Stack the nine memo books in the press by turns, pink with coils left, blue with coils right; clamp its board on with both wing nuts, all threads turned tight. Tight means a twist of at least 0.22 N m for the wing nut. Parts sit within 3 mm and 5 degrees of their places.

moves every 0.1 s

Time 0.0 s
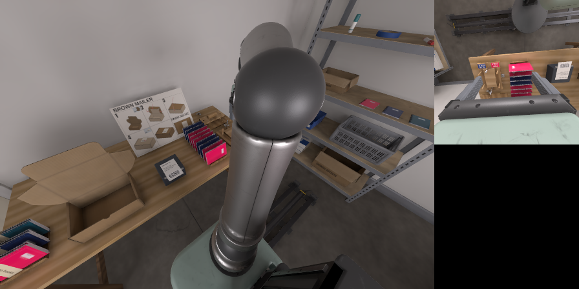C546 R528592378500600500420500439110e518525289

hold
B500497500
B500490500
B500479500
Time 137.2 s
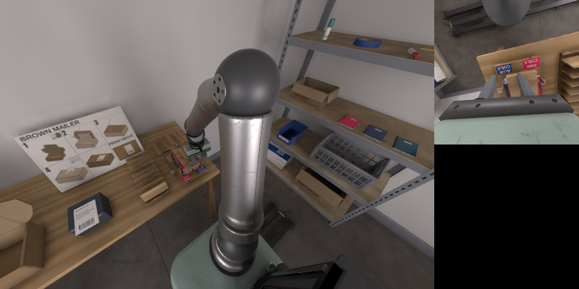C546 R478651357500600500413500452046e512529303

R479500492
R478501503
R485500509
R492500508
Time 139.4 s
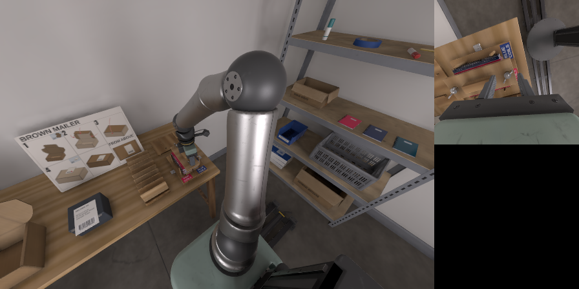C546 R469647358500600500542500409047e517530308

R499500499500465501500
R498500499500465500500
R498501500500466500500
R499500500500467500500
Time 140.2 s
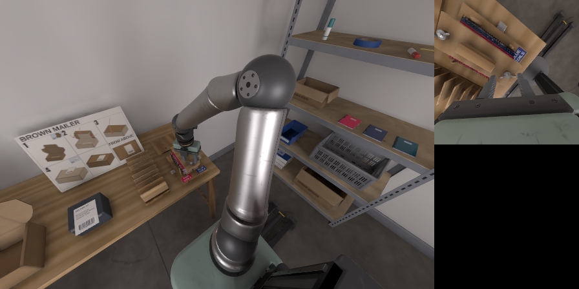C546 R468648358500600500597500477047e523533314

R500511500
R500505500500500500487
hold
hold
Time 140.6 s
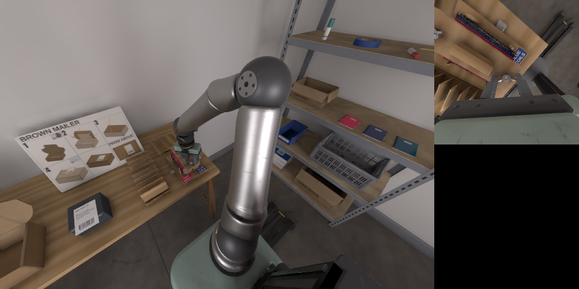C546 R468651358501600499598499478040e522534316

hold
R499501501500503501500
R499501501501518501504
R499501501501533501500
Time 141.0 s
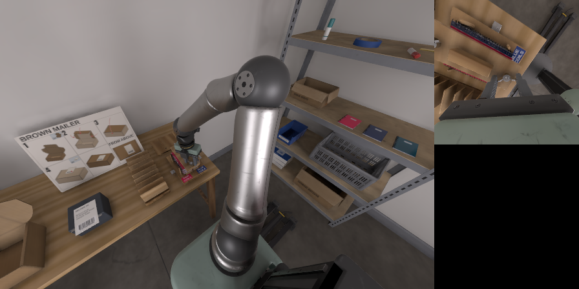C546 R468651358500600500592500460040e521534315

R498501501500540500500
R498501501500541500500e491497495
R498501501501542500500
R498500501501542500500
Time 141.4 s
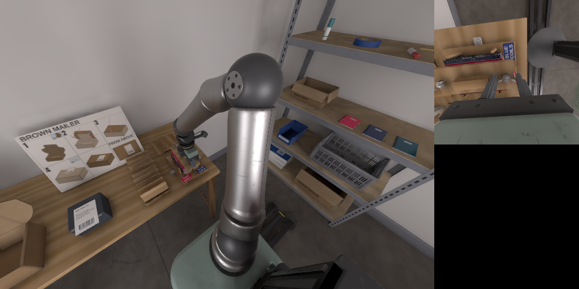C546 R468651358501600500552499415041e517532312

R498500501500542500500
R498500501500540501500
R499500501501525501500
R500500501501509500500
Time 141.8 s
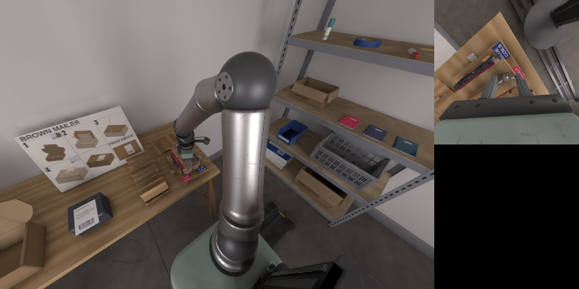C546 R468651358500600500510500401040e513531310

R500500501
R500500501500501500500
hold
hold
R500500501500500500510
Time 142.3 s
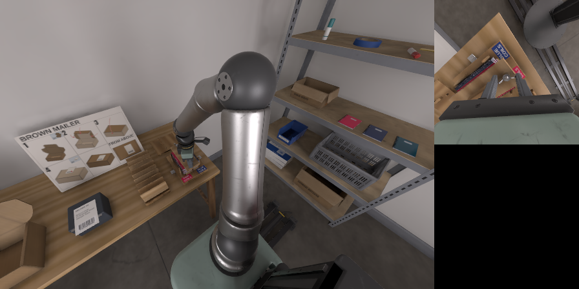C546 R468651358500600500509500400042e513531310

R500500501500500500508
hold
hold
R498495501500499500500
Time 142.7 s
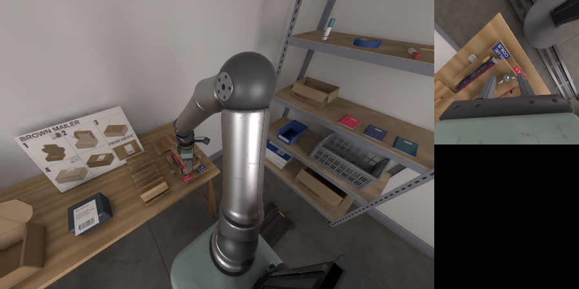C546 R468651358500600500510500400047e513531310

R497485504500496500500
R493481511500488500500
R485484520500478501500
R480489525500471501500
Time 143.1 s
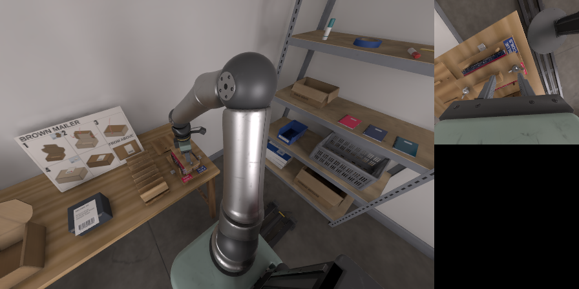C546 R463644364500600499533499406047e514531311

R481493526501469500500
R480496527501469500500e503516531
R479499527500469500500
R480501527500469501500
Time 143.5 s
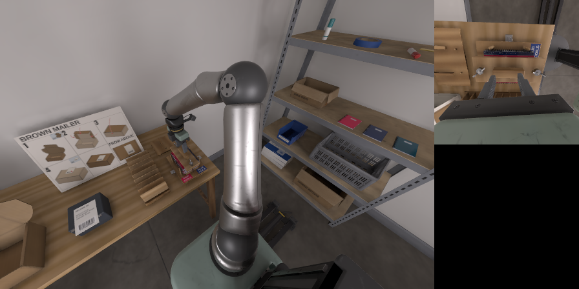C546 R454643376500600499574499432047e515539324

R480503526500469501500
R481505525500471500500
R483507523501473500500
R486508518501478500500
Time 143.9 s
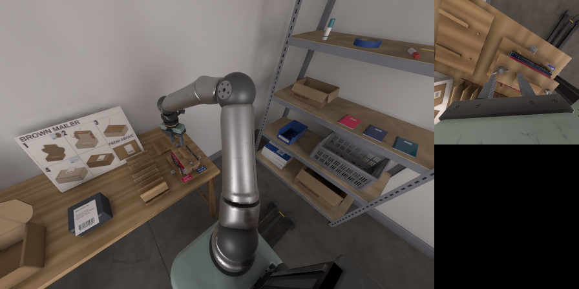C546 R446645386500600500595500470047e513548337

R490506513500485500500
R494504507500491501500
hold
hold
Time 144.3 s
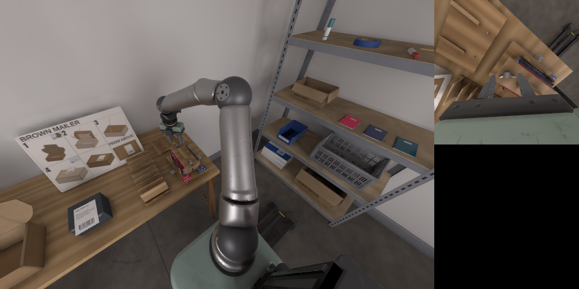C546 R444647389500600500598500481047e512552341

hold
R500500500
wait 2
R500503499500504500500
R501507498500507500500
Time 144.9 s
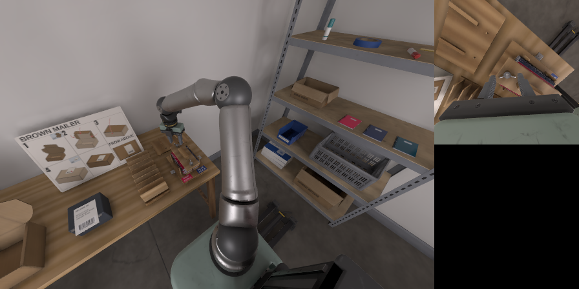C546 R444648389499600500597500477047e512552341

R501510498500505499500
R501511499
R500508500500501500500
R500503500
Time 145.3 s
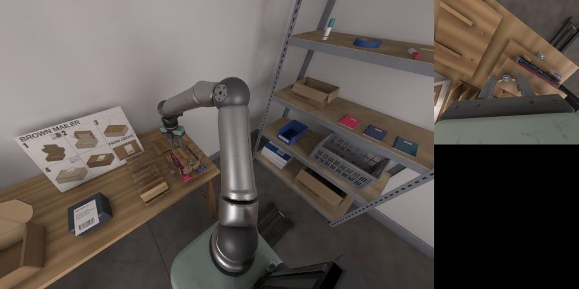C546 R445651389500600500596500473047e511553342

hold
R500501500500500500487
hold
hold
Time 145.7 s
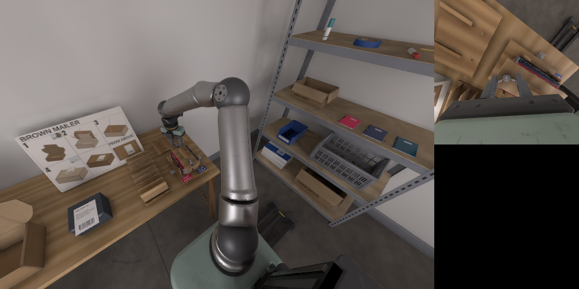C546 R445652389500600500596500473041e511553342

hold
R500500500500503500500
R500500500500518500493
R500500500500535500504
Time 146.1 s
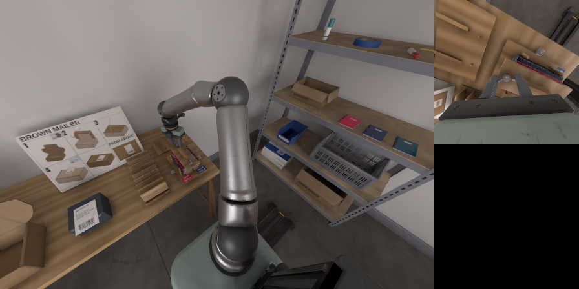C546 R445652389500600500592500462040e510552341

R500500500500543500500
R500500500500544500500e490494492
R500500500500544499500
R500500500500541499500
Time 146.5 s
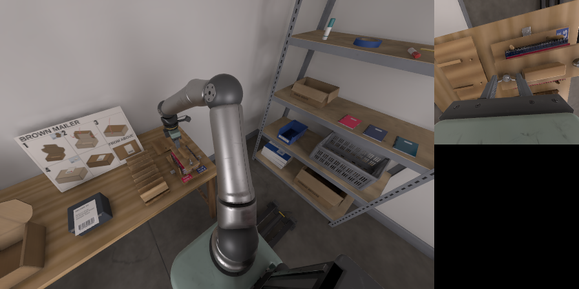C546 R445652389500600500543500410041e505549337

R500500499500526500500
R501500500500510500500
hold
hold
hold
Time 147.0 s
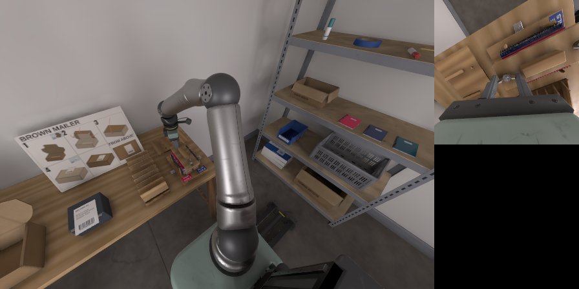C546 R445652389500600500528500404040e503548336

R501499500500500500530
hold
hold
R501500495
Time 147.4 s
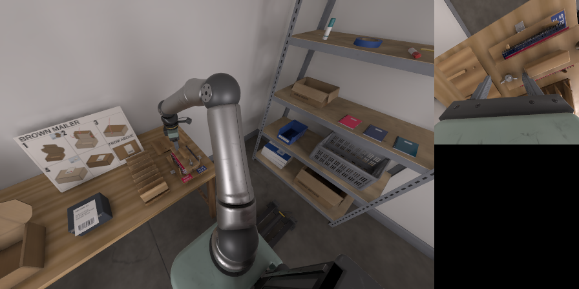C546 R445651390499600501528501404068e503548336

R501493495
R501481495
R504464491
R510450485
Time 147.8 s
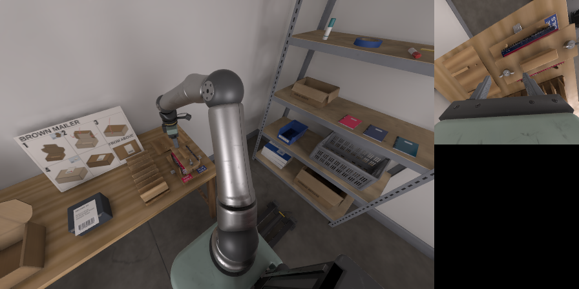C546 R445641388499600501528502404070e504545332

R512449483
R512458483
R512467485
R509476489
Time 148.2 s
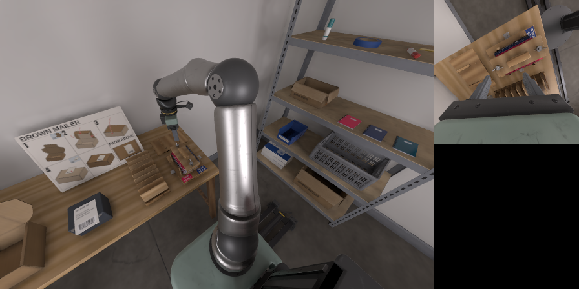C546 R451624381500600501528501404070e509536319

R505487494
R502495497
hold
hold
hold
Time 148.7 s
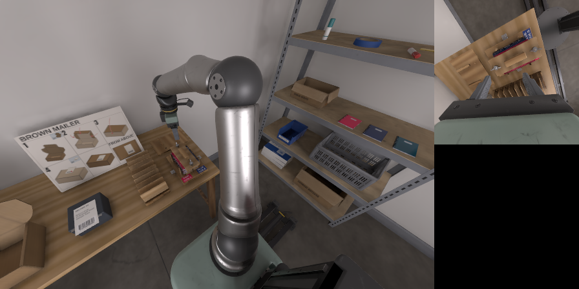C546 R451622380500600500528500404070e510534316

hold
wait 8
R504504494500506500480
R509508488500514500500e504494490
R514512482500521500500
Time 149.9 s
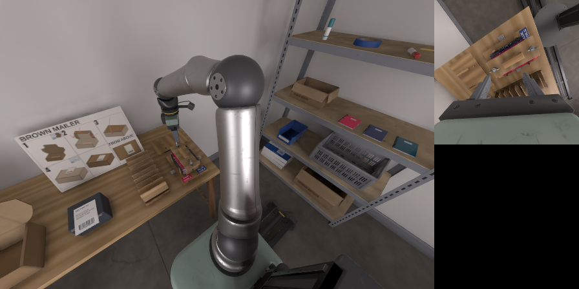C546 R453623377500600500518500402070e510533314

R518516478500527500500
R520518474500531500500
R521519472500532500500
R521519472500533500500
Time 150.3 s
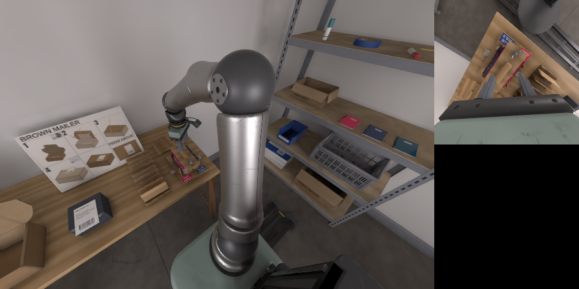C546 R462632366500600500473500404050e511529303

R521520472500533499500
R521523473499532499500
R519527475499530500500
R514532481500523500500
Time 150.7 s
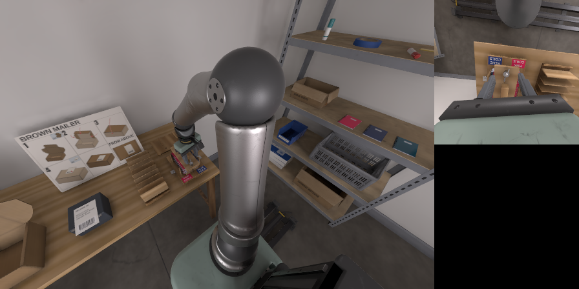C546 R471642354500600500430500428050e510527296

R509534488500515500500
R505530494500507500500
R501523499500502500500
R498513502
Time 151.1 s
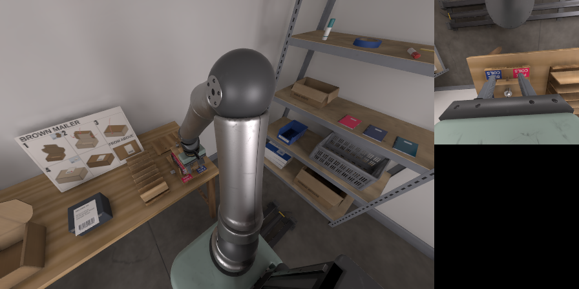C546 R474655351500600500421500439050e509529303

R497505504
R497501505
R496500505
hold
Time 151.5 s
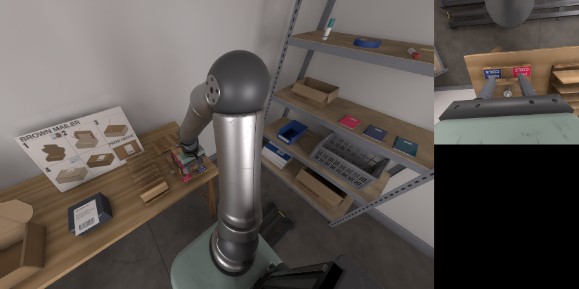C546 R472657352500600500421500439050e509530306

hold
R501499499
R502499497
R502499496
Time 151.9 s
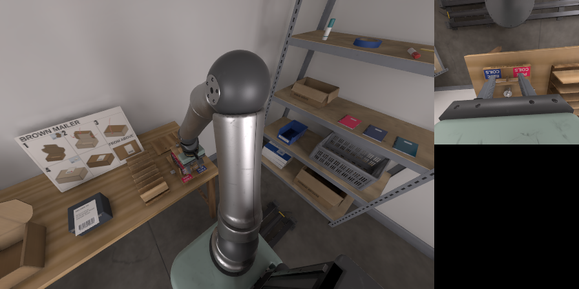C546 R473656352500600500421500439050e509529305

R501499499
hold
hold
hold
R501487499
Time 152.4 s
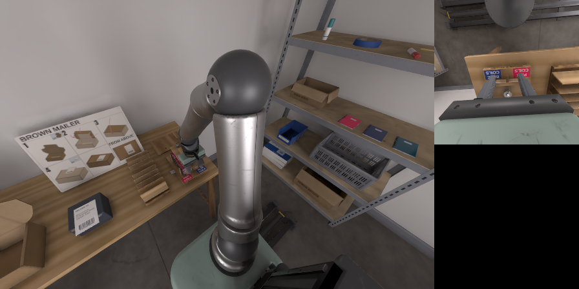C546 R473656351500600500421500439050e509529304

R501472499500500500530
R498459502
R494453507
R491454512
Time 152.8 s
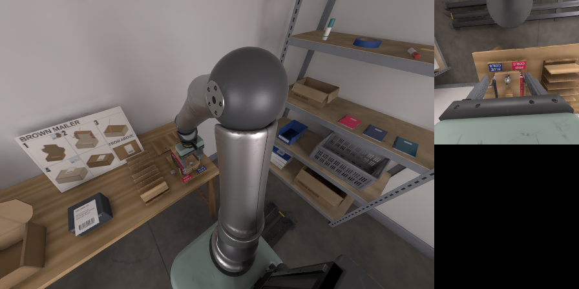C546 R472639353500600500421500439080e510526292

R489460514
R490471513
R493481509
R497491505
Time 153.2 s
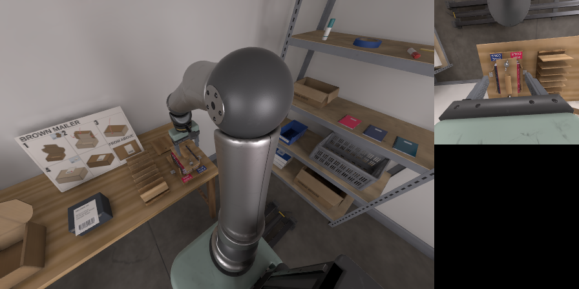C546 R468626358500600500421500439080e510525289

hold
hold
R500500500
hold
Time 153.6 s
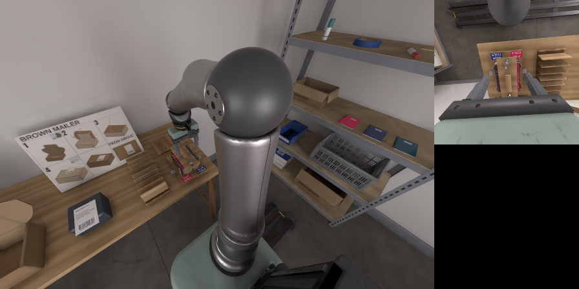C546 R468625358500600500421500439080e510525289

hold
hold
hold
hold
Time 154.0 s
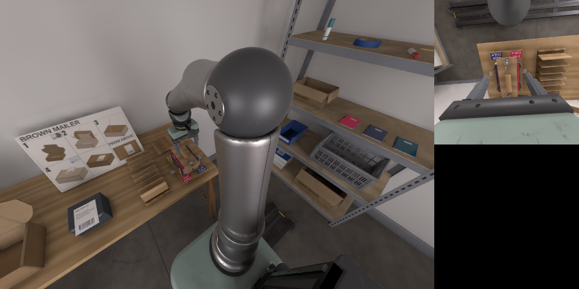C546 R468625358500600500421500439080e510525289

done
